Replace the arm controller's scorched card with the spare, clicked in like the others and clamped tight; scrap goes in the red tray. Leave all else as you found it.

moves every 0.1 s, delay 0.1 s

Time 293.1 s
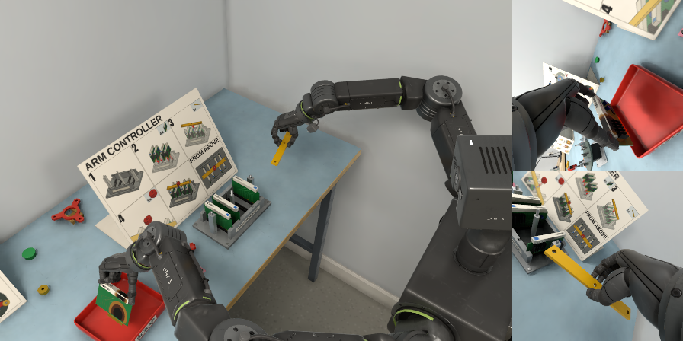C545 R527710483500600500406500534015t513524604i520552605m505552605r491536547l483533544e625664474 L429715367472585456584501446057t513508604i513415605m506462553r492464547l482465542e499665308

hold
hold
hold
L502499501
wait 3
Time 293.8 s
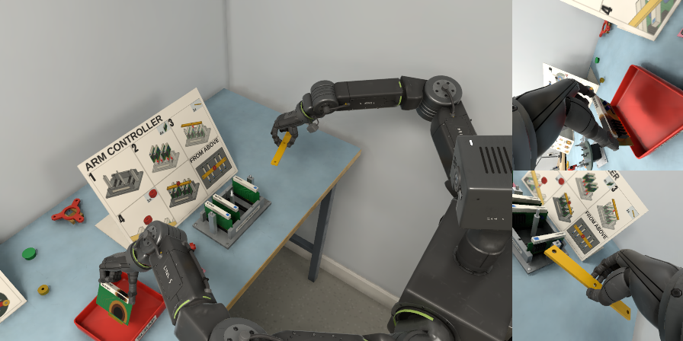C545 R527710483500600500406500534015t513524604i520552605m505552605r491536547l483533544e625664474 L429715367472585457584501446057t513508604i513415605m506462553r492464547l482465542e499665309

hold
L501507500e497508503
L501516501499500501500e494516504
L500526502497499501500e494518508
L499532502497499502500e494516511
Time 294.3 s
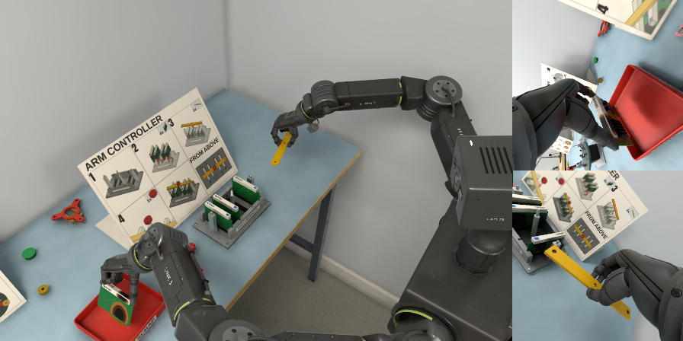C545 R527710483500600500406500534015t513524604i520552605m505552605r491536547l483533544e625664474 L429720368471585455584500446057t513508604i513415605m506462553r492464547l482465542e498668309

L499531502497499502500
L500526503497499502500
L503520505
L505516508498500501500
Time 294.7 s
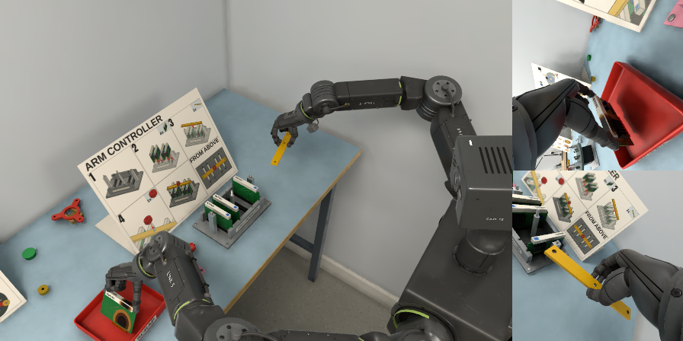C545 R527710483500600500406500534015t513524604i520552605m505552605r491536547l483533544e625664474 L429728369470583452585500447057t513508604i513415605m506462553r492464547l482465542e496671312

L507515510498500501500
L508514511497499502500
L508514510
L507515510498499501500
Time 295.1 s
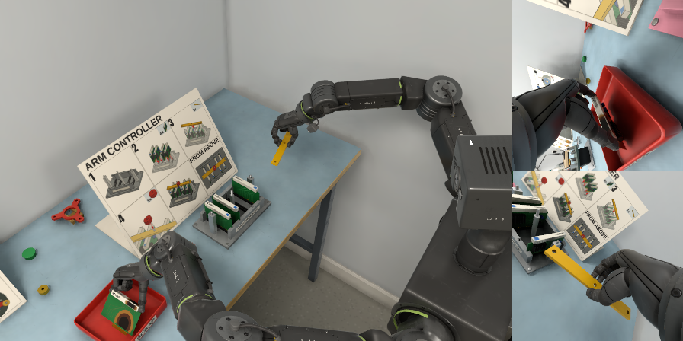C545 R527710483500600500406500534015t513524604i520552605m505552605r491536547l483533544e625664474 L431734372469581450585500448057t512508604i513414605m506462553r492464547l482465542e496674316

L506515508
L505514507499500501500
L504509504
hold
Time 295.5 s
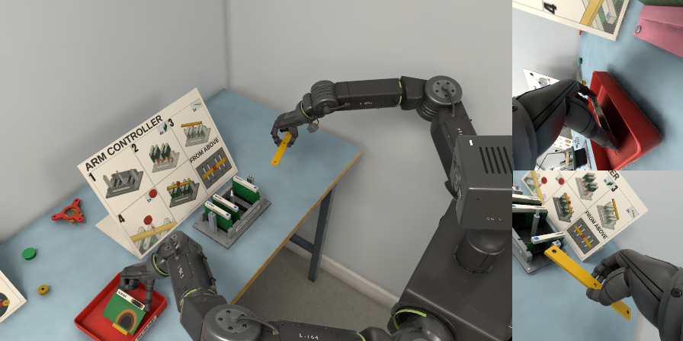C545 R527710483500600500406500534015t513524604i520552605m505552605r491536547l483533544e625664474 L432739375469580448586500448057t512508604i513415605m506462553r492464547l482465542e495676320

hold
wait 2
L501500499t501490502i500510502
L501501499t501500500i500501500
L501502499t500501500i500499500
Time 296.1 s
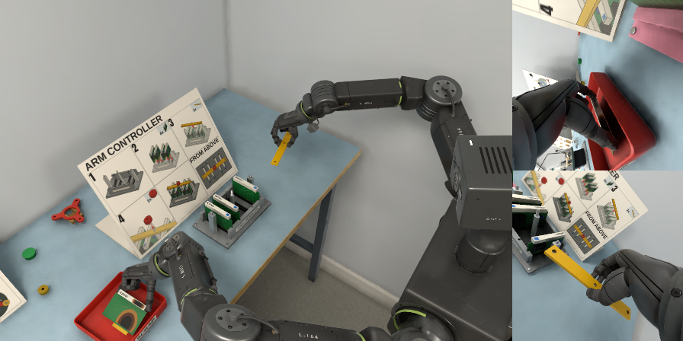C545 R527710483500600500406500534015t513524604i520552605m505552605r491536547l483533544e625664474 L433740375468579448586500448058t512509604i513414605m506462553r492464547l482465542e495677321

Lt500501500i500498500
L501495500t500501500i500498500
L502489501t500502499i500499499
L503483502i500498499m500501502r500500501l500500501
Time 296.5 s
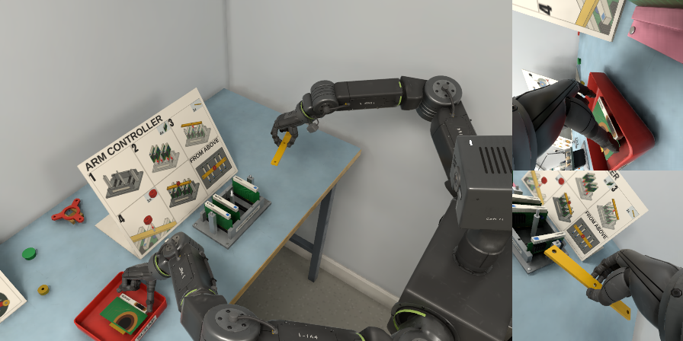C545 R527710483500600500406500534015t513524604i520552605m505552605r491536547l483533544e625664474 L433739375468580448586500448060t512510603i513412604m506462553r492464547l482465542e495677321

L504477503501500499500t500501500m500501505r500502503l500502504e502488502
L505467505505501496500t501499501i500499500m500502506r500502505l500501503
L506458507510502493500m500501506r500501503l501502505
L511455510514503491500m500500505r500500502
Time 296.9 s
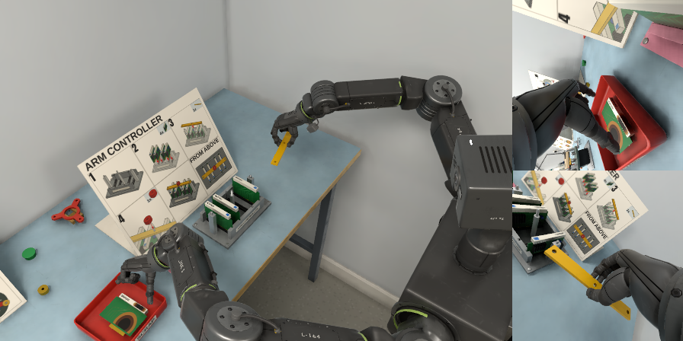C545 R527710483500600500406500534015t513524604i520552605m505552605r491536547l483533544e625664474 L434731377470582451585500448061t512511603i513410603m506464558r492466551l482466545e496673320

L516457514517503489500r500500502l500501503
L523466521519503488500
L529477526520503487500l500500501e502494493
L533486530520503487500r500500502l501500501
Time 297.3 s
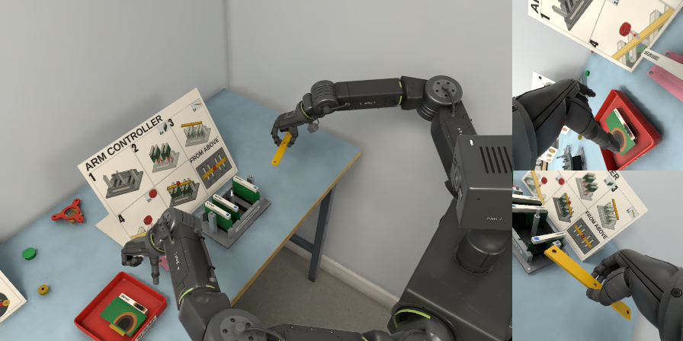C545 R527710483500600500406500534015t513524604i520552605m505552605r491536547l483533544e625664474 L440718383480593469583499445061t513511603i513411604m506464562r492466553l482468549e497669314

L535492531519503486500
L535495531519503487500l500500501
L535496531518503488500r500500501
L530497526513503491500
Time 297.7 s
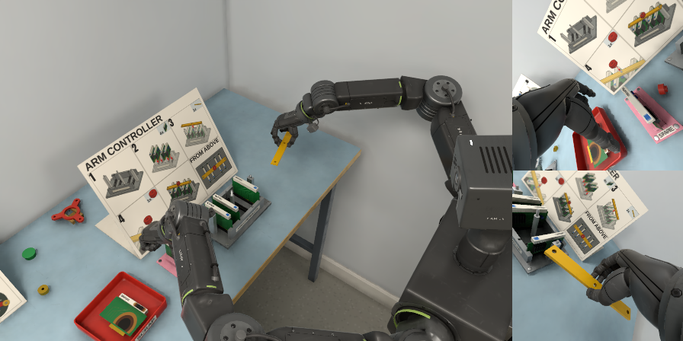C545 R527710483500600500406500534015t513524604i520552605m505552605r491536547l483533544e625664474 L453716396495600493581500441061t513511603i513411604m506464562r492466555l482468550e497669312

L523498520508502494500e500500506
L514500512
hold
hold
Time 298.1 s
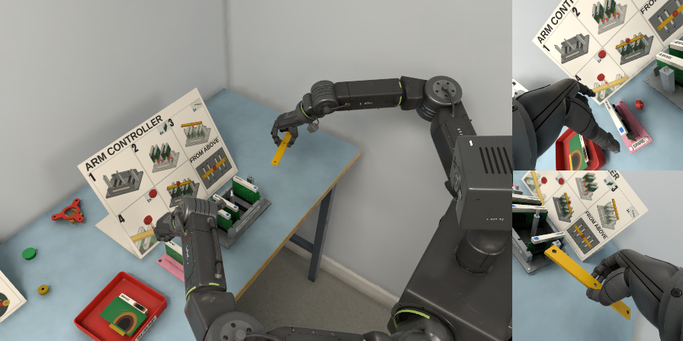C545 R527710483500600500406500534015t513524604i520552605m505552605r491536547l483533544e625664474 L459715401500600500580499440061t513511603i513411604m506464562r492466555l482468550e497669313

hold
L501499499
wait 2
L498508502499500502500
L496517504498499503500
L495525505497499503500
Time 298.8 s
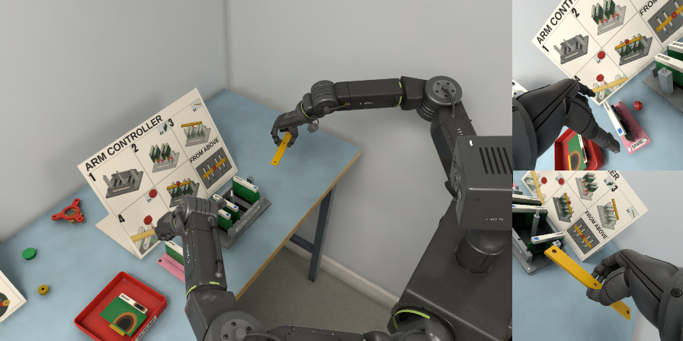C545 R527710483500600500406500534015t513524604i520552605m505552605r491536547l483533544e625664474 L459716401500600500580500440061t513511603i513411604m506464562r492466555l482468550e497669314

L496528504497500502500
L498525502498500502500
L500520500
L500512499
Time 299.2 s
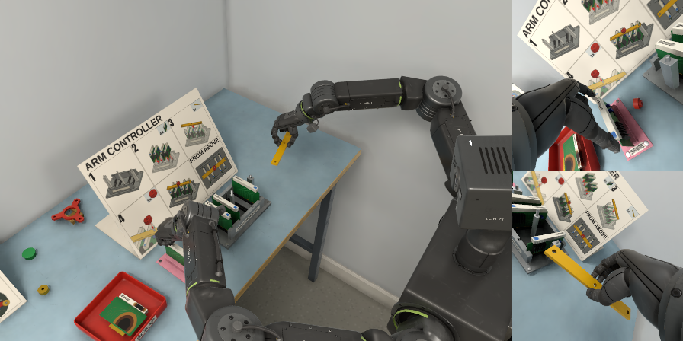C545 R527710483500600500406500534015t513524604i520552605m505552605r491536547l483533544e625664474 L457725403498600496580500440061t513511603i513411604m506464562r492466555l482468550e496672317

hold
hold
hold
hold
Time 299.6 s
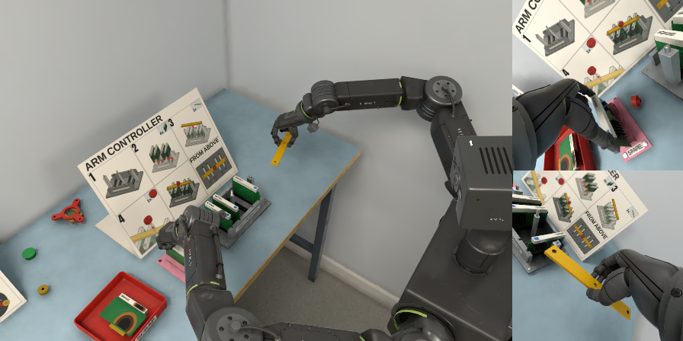C545 R527710483500600500406500534015t513524604i520552605m505552605r491536547l483533544e625664474 L457728403497600496580500440061t512511603i513411604m506464562r492466555l482468550e496673317

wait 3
Lt499499500
hold
hold
Lt500491502i500505502
hold
Lt501495501i500501500
Lt500492502i500506502
L500500499t500486502i500512503m500500498r500500498l501500498
Lt500481503i500517504m500500497
L501497499r500500498
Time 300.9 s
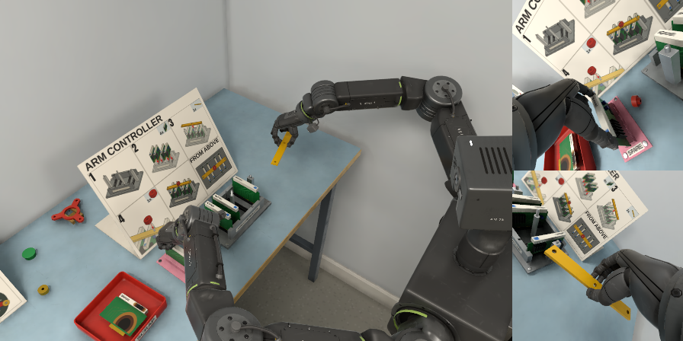C545 R527710483500600500406500534015t513524604i520552605m505552605r491536547l483533544e625664474 L457728403497600496580500440056t512507604i513412604m506464561r492466554l482468549e496673317

L501491499t500480502i500518504m500500497r500500498l501500498
L501484500m500500497r500500498
L501477500r499500498l500500498e502490503
L502468500e504484502
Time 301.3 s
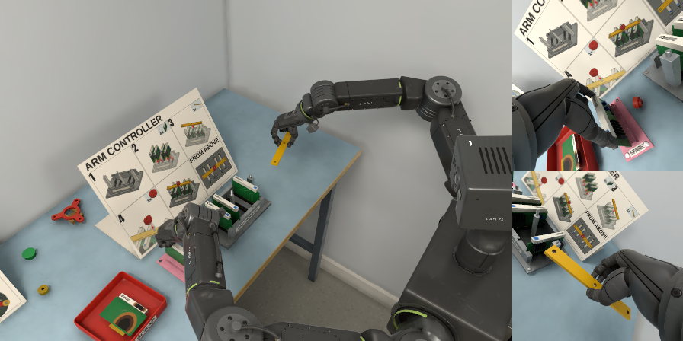C545 R527710483500600500406500534015t513524604i520552605m505552605r491536547l483533544e625664474 L457724403497600496580500440056t512507604i513413604m506464557r492466552l483467547e496672317

L503457501m500500497r500500498l500500498
L503447502
L504439503
L509442511501500499500m500499498r500500498l500499499
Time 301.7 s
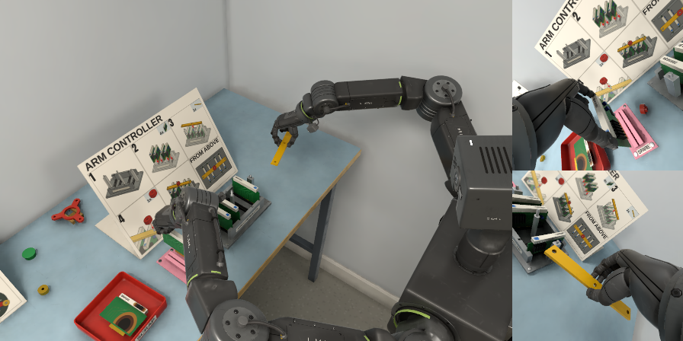C545 R527710483500600500406500534015t513524604i520552605m505552605r491536547l483533544e625664474 L457710404497600496580500440056t512507604i513413604m506464554r492466550l483467545e497667317

L519453524e509479524
L529469537501500499500e510482534
L536483547e510488542
L540493551501500499500r500499499l500499499e511492545
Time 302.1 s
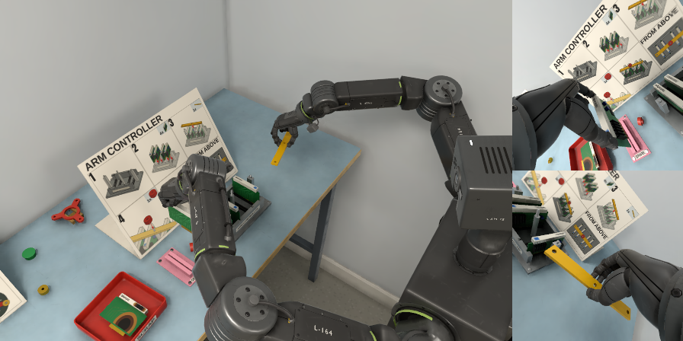C545 R527710483500600500406500534015t513524604i520552605m505552605r491536547l483533544e625664474 L463696412498600497580500440056t512507604i513413604m506463553r492466548l482467544e500660324

L541497553502500499500e513495547
L541499553e516496548
L541499553502501499500e518499549
L541499552t501480502r499499499l500499499e521501550
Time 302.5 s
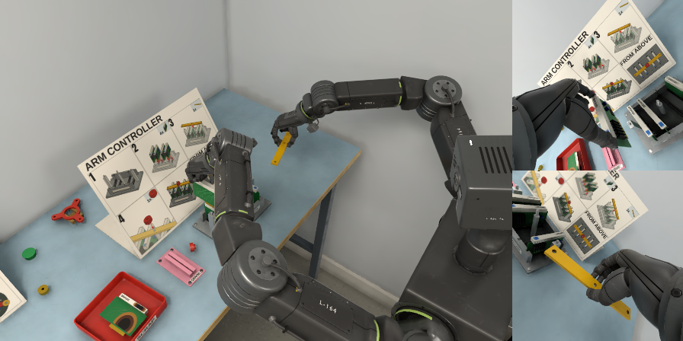C545 R527710484500600500406500534015t513524604i520552605m505552605r491536547l483533544e625664474 L477695430499600498580500440056t512507604i513413604m506463553r492465548l482466543e505657339

L541500552502500499500e524503551
L537508546e523507546
L529520536e516512536
L519528523e509514523
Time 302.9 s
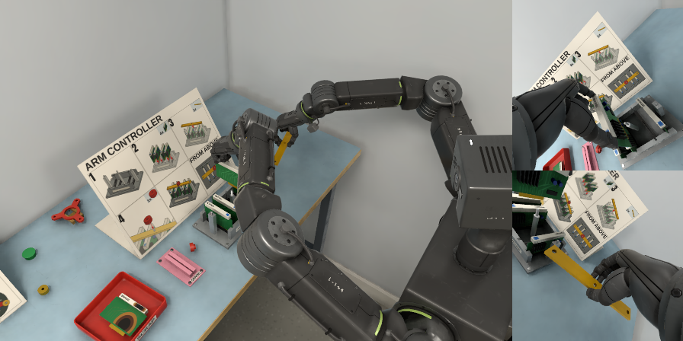C545 R527710484500600500406500534015t513524604i520552605m505552605r491536547l483533544e625664474 L491697449500600499580499440056t512507604i513413604m506463553r491464547l482465542e514658358

L509527511
L504519503
L501510499
hold
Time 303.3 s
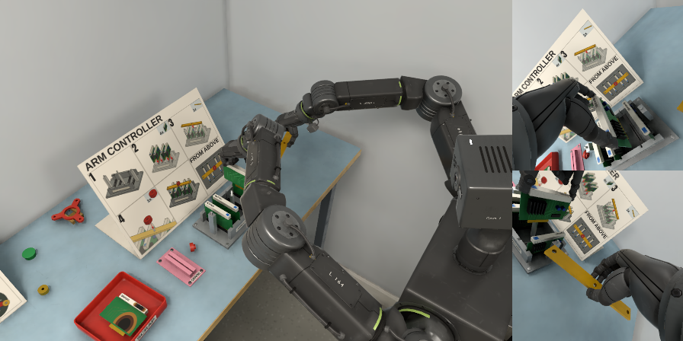C545 R527710484500600500406500534015t513524604i520552605m505552605r491536547l483533544e625664474 L494705452500600500580500440056t512507604i513413604m506463553r491464547l482465542e514661361

hold
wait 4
L500498497
hold
hold
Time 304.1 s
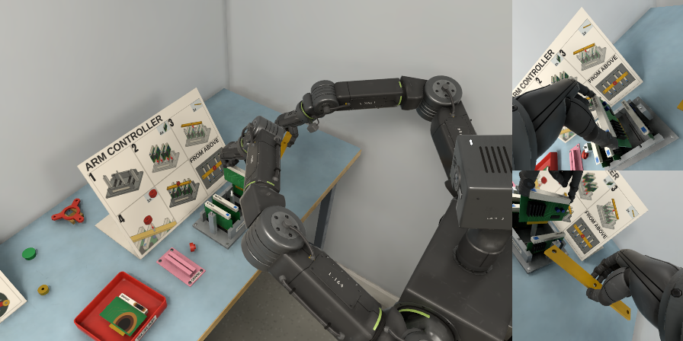C545 R527710484500600500406500534015t513524604i520552605m505552605r491536547l483533544e625664474 L494705452500600500580500440056t512507604i513413604m506463553r491464547l482465542e514662361

hold
hold
Lt500485502i500514503l501501501
hold
hold
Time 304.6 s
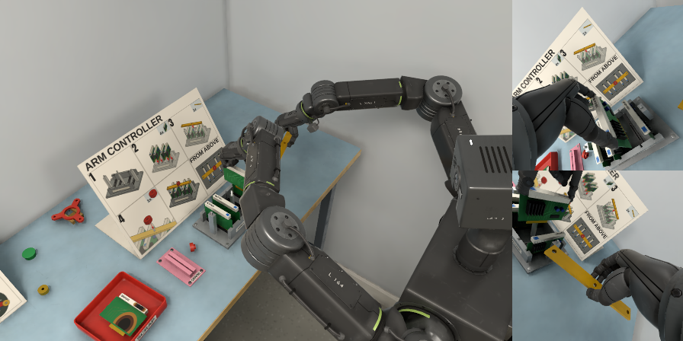C545 R527710484500600500406500534015t513524604i520552605m505552605r491536547l483533544e625664474 L493705452500600500580500440057t512508603i513414605m506463553r491464547l482465543e514661361

Li500512503l501501501
Lt501483502
Lt501486502l501501501
hold
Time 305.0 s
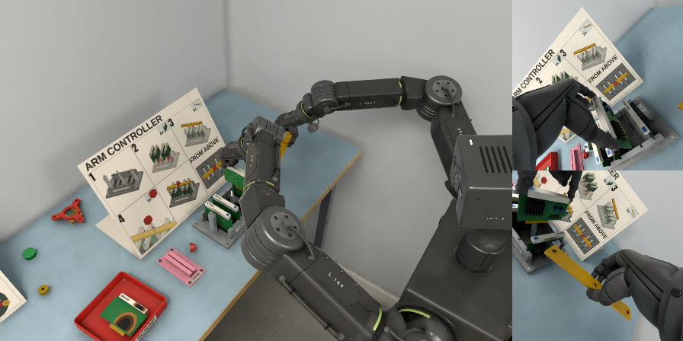C545 R527710484500600500406500534015t513524604i520552605m505552605r491536547l483533544e625664474 L493705452500600500580500440057t512507604i513413605m506463553r491464547l482466544e514661361

hold
hold
L501509499501500501500
L501518499
L501528499501500502500
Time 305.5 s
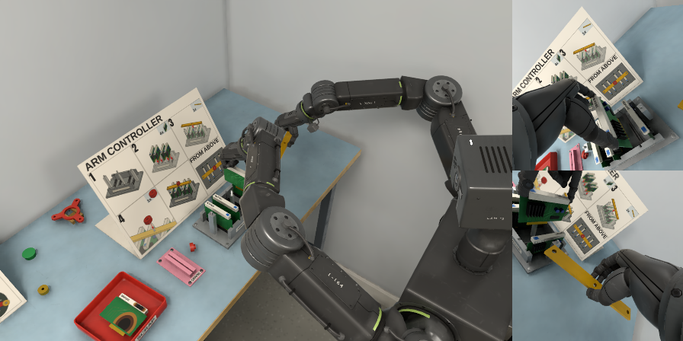C545 R527710484500600500406500534015t513524604i520552605m505552605r491536547l483533544e625664474 L494708452499600501580501440057t513507604i513413605m506463553r491464547l482467544e513662361

L501532499501499502500
L502528499
L502519499
L501510498501500500500
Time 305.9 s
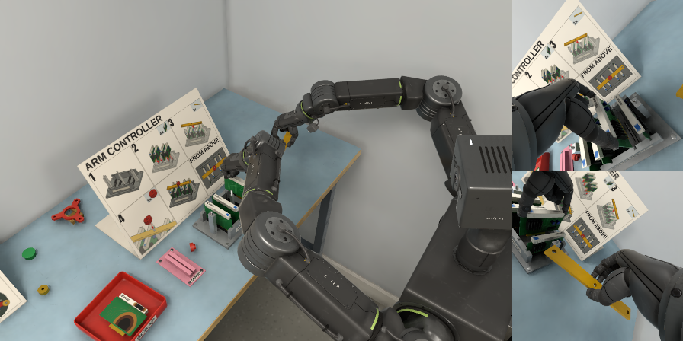C545 R527710484500600500406500534015t513524604i520552605m505552605r491536547l483533544e625664474 L494716452498600501580502441057t513507604i513413605m506463553r491464547l482467544e512666361

hold
hold
hold
hold
L501501498
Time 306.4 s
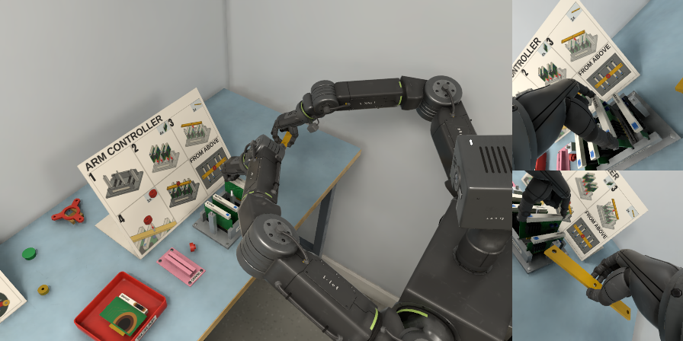C545 R527710484500600500406500534015t513524604i520552605m505552605r491536547l483533544e625664474 L494718452498600502580503441057t513507604i513413605m506463553r491464547l482467544e512667361

L501503498500501500500
L500504498
L500504498
L500504498
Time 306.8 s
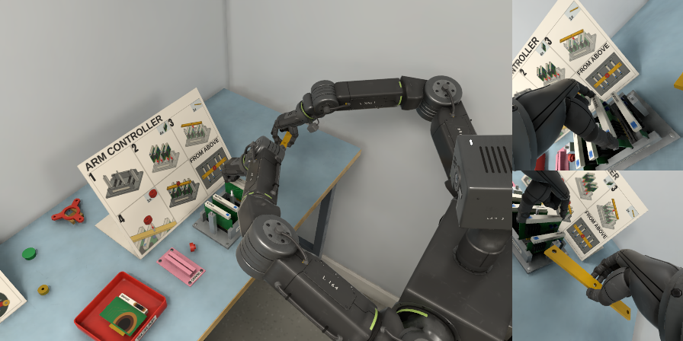C545 R527710484500600500406500534015t513524604i520552605m505552605r491536547l483533544e625664474 L494719452498600502580503440057t513507604i513413605m506463553r491464547l482467544e511667361

L501504498
hold
L501502498
hold
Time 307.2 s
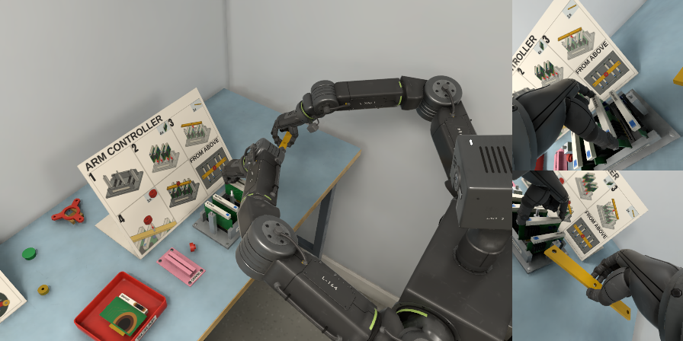C545 R527710484500600500406500534015t513524604i520552605m505552605r491536547l483533544e625664474 L494721452498600502580503440057t513507604i513413605m506463553r491464547l482467544e511668361

L500500498
hold
hold
L500501499e502499502
L501504499
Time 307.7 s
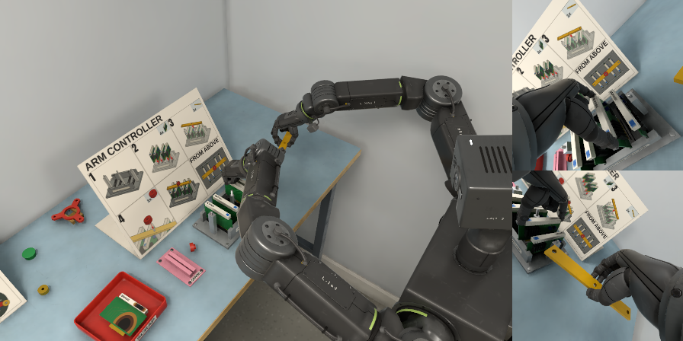C545 R527710484500600500406500534015t513524604i520552605m505552605r491536547l483533544e625664474 L494721452498600502580503440057t513507604i513413605m506463553r491464547l482467544e511668361

L501506499
L501507498
L500507498
L500506498
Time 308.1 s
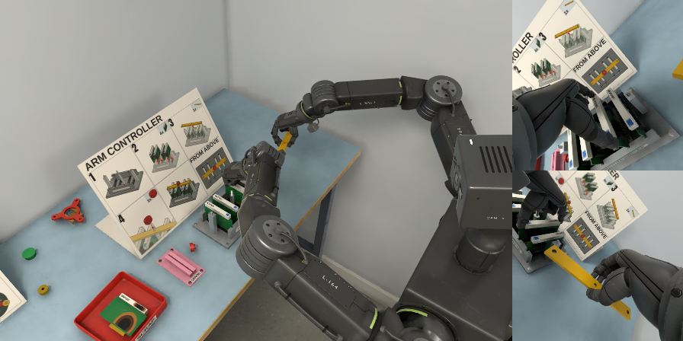C545 R527710484500600500406500534015t513524604i520552605m505552605r491536547l483533544e625664474 L494723452498600502580503440057t513507604i513413605m506463553r491464547l482467544e511668361

hold
hold
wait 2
L501501498
L501503498
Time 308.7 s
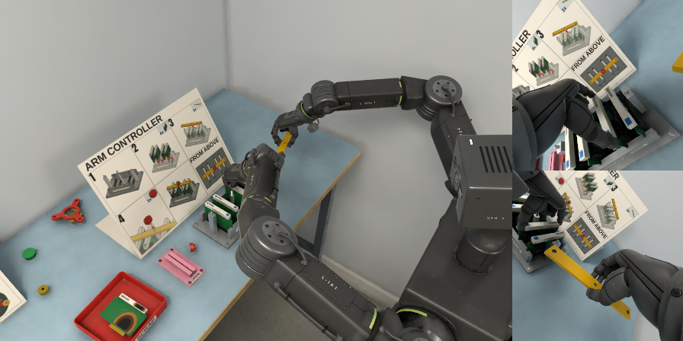C545 R527710484500600500406500534015t513524604i520552605m505552605r491536547l483533544e625664474 L494725452498600502580503440057t513507604i513413605m506463553r491464547l482467544e511669361

L501505499
L500505499
L501506499
L500508498
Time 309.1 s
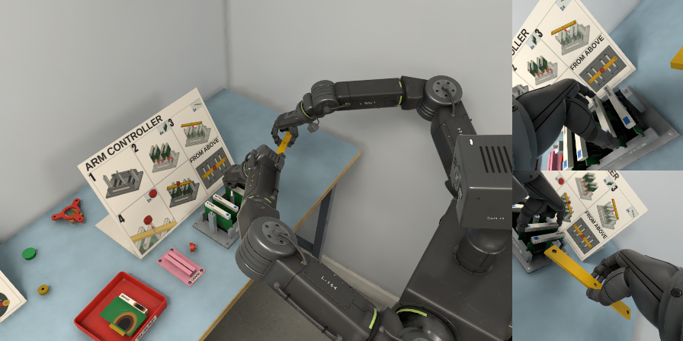C545 R527710484500600500406500534015t513524604i520552605m505552605r491536547l483533544e625664474 L494726452498600502580503440057t513507604i513413605m506463553r491464547l482467544e511670361

L500510498
L500511498
L500512499
hold
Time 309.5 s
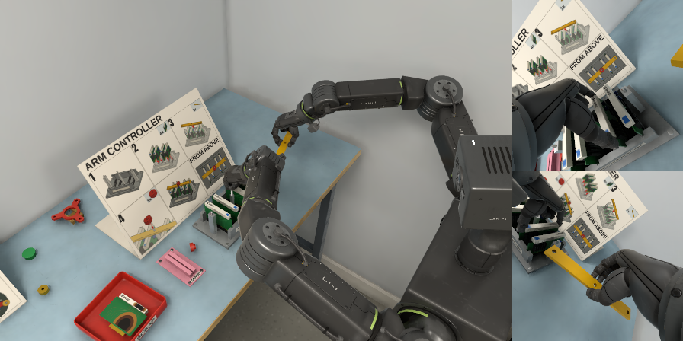C545 R528709483500600500406500534015t513524604i520552605m505552605r491536547l483533544e625664474 L494726452498600502580503440057t513507604i512412604m506463553r491464547l482467544e511670361

hold
L501504499l500501502
L501499498i500511503
L501496498
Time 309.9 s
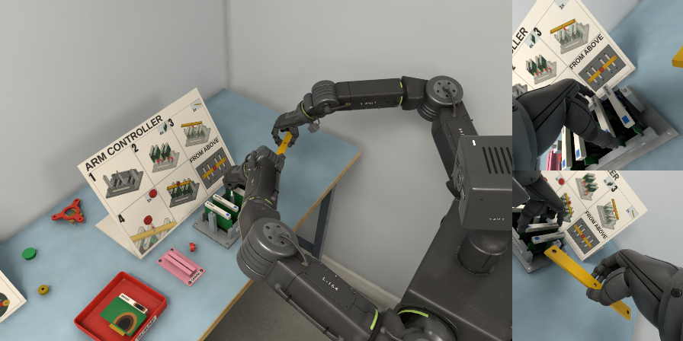C545 R527710483500600500406500534015t513524604i520552605m505552605r491536547l483533544e625664474 L494726452498600502580502440057t512507604i512412604m506463553r491464547l482467545e511671361

L501495498
L501495498
hold
hold
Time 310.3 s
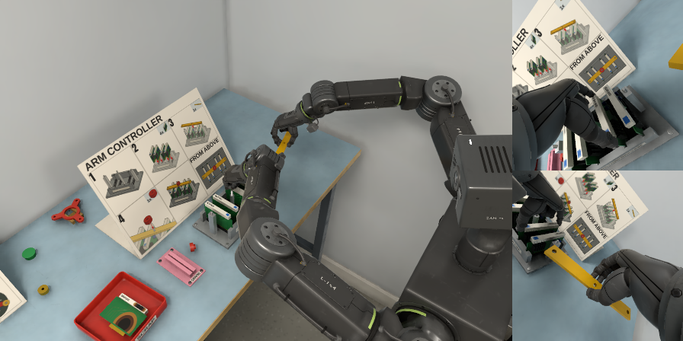C545 R527710484500600500406500534015t513524604i520552605m505552605r491536547l483533544e625664474 L494726452498600502580502440056t513506604i512412604m506463553r491464547l482468546e511670361

L501496498501500500500
hold
hold
hold
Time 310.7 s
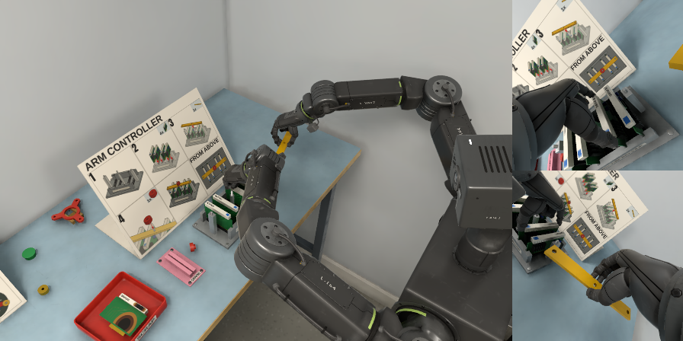C545 R527710484500600500406500534015t513524604i520552605m505552605r491536547l483533544e625664474 L494725452498600503580503440056t513506604i512413604m506463553r491464547l482468546e510670361

hold
L501499498t500494501i500505502
L501500498t500501500i500499500
hold
L500498499t500502500i500498499
L500492499t500502500
L500484498t500502500
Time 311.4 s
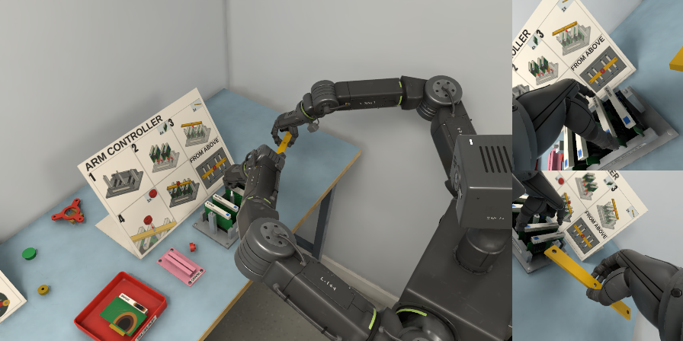C545 R527710484500600500406500534015t513524604i520552605m505552605r491536547l483533544e625664474 L494725452498600503580503440059t512508604i512412604m506463553r491464547l482468546e510670361

L500471496e504485498
L498461492t500502499m500501502r500500501l500500501
L492462478499500500500i500497499m500500505r501503503
R500499497 L486471462499500499500t500501500m500500506r500502505
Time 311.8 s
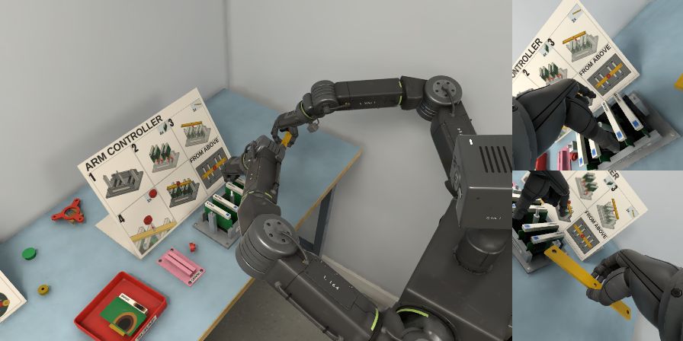C545 R527710484500600500406500534015t513524604i520552605m505552605r491536547l483533544e625664474 L494716451498600503580503440059t513510603i512414605m506463554r491464548l482468546e511666359

R494499492 L480483450m500500505r500501503l501500501
R487499485500501500500 L477492443m500500505r500500502l501500501e480491449
R476500475500505500500 L476497441499500499500r500500502l501500501
R467500465500508500500 L477499440l500500501
